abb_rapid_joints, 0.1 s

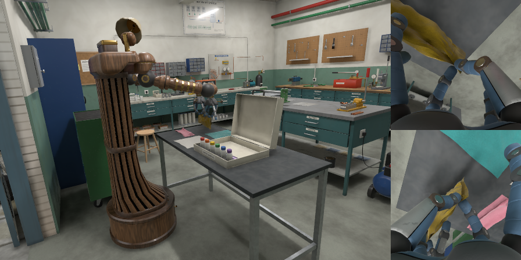R joints 26 75 -87 85 75 -91 -107, 745 -60 144, 0 0 -100, -97 25 0, 0, tips 0 2 176, 116 0 177, 0 21 175, -116 0 176. L joints 35 81 -95 90 81 -85 48, 737 145 143, 0 0 -100, -99 14 0, 0, tips 0 9 177, 116 0 177, 0 -10 177, -116 0 177. Torso joints 364. Base. Camera -444 -1877 590, 47 85 -26, 87 -49 -5
T_ROB_R: MoveAbsJ [25.8,75.5,-87.2,85.1,74.9,-91.1,-106.7], vmax, fine, tool0;
T_ROB_R: g_MoveTo 0.0;
T_ROB_R: Set_thumb [0.0,1.6,175.7];
T_ROB_R: Set_index [115.7,0.0,176.8];
T_ROB_R: Set_middle [0.4,20.7,175.1];
T_ROB_R: Set_ring [-116.0,0.2,176.5];
T_ROB_L: MoveAbsJ [35.2,81.2,-94.7,90.3,80.7,-85.1,47.7], vmax, fine, tool0;
T_ROB_L: g_MoveTo 0.0;
T_ROB_L: Set_thumb [0.0,9.2,176.9];
T_ROB_L: Set_index [115.9,0.4,177.1];
T_ROB_L: Set_middle [-0.3,-10.3,176.5];
T_ROB_L: Set_ring [-116.1,-0.3,176.5];
Set_torso [363.5];
Set_base [0.0,0.0,0.0];

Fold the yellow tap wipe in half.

T_ROB_R: MoveAbsJ [27.5,74.9,-87.7,89.4,74.6,-91.9,-104.1], vmax, fine, tool0;
T_ROB_R: Set_thumb [0.0,16.5,165.1];
T_ROB_R: Set_index [115.3,0.0,177.0];
T_ROB_R: Set_middle [0.2,-0.1,163.2];
T_ROB_R: Set_ring [-115.9,0.1,176.4];
T_ROB_L: MoveAbsJ [36.8,81.4,-95.6,94.5,80.7,-85.0,50.2], vmax, fine, tool0;
T_ROB_L: Set_thumb [0.0,-7.6,165.7];
T_ROB_L: Set_index [116.3,0.4,176.6];
T_ROB_L: Set_middle [0.0,14.4,159.3];
T_ROB_L: Set_ring [-116.3,-0.3,176.4];
